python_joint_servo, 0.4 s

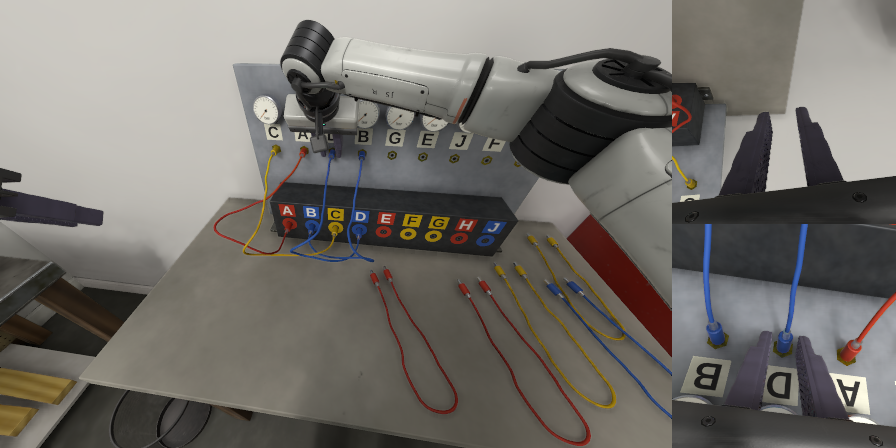R joints 105 4 -93 64 -114 83 -107, 680 -30 253, 63 -13 -76, 21 98 0, 26. L joints 116 90 -87 131 -97 82 -139, 442 369 264, 64 -1 -77, 0 100 0, 26. Torso joints 361. Base. Head -4 42. Camera 154 -6 487, 74 -5 -67, -7 -100 0
right.servo_j([1.839, 0.078, -1.615, 1.118, -1.988, 1.440, -1.875])
right.gripper.move(0.026)
left.servo_j([2.032, 1.571, -1.521, 2.282, -1.688, 1.428, -2.424])
left.gripper.move(0.026)
torso.move(0.361)
base.move(0.000, 0.000, 0.000)
head.move(-0.069, 0.733)

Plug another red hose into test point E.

right.servo_j([1.897, 0.248, -1.587, 1.536, -1.955, 1.565, -1.689])
head.move(-0.071, 0.733)
